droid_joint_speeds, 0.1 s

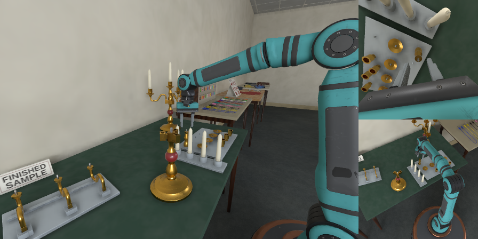R joints -13 6 102 0 72 43, 688 138 137, 0 0 -100, 50 87 0, 45. Base. Camera 35 679 411, 77 -58 -28, -60 -80 1

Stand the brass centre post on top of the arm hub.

[0.00, 0.07, 0.21, 0.00, -0.29, 0.00, 0.59, 0.000, 0.000, 0.00]
